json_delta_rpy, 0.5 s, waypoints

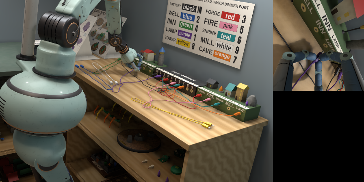R 569 288 35, 70 2 -71, 39 -85 36, 10, tips 0 -15 132, 10 5 131, -12 7 132. Base. Camera -437 -1158 539, 54 77 -34, 84 -54 11

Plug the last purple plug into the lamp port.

{"arm": {"position": {"x": 6.7, "y": 0.4, "z": -7.4}, "rotation": {"roll": 0.1, "pitch": -0.1, "yaw": 0.1}, "grip": 0.05, "thumb": {"thumb_x": 0.0, "thumb_y": 2.0, "thumb_z": -1.0}, "index": {"index_x": 0.1, "index_y": 0.6, "index_z": 0.3}, "middle": {"middle_x": 2.0, "middle_y": -3.0, "middle_z": -2.0}}}
